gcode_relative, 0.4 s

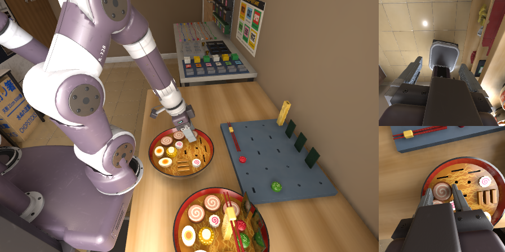R 293 -362 106, 7 -34 -94, -98 -20 0, 49. L 341 78 104, 0 0 -100, 0 -100 0, 94. Base. Camera -208 -423 594, 74 10 -67, 10 -99 -3

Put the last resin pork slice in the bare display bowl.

T1 G91 G1 X0.6 Y-0.2 Z-2.3 A-0.4 B-0.2 C0.0 S39.3
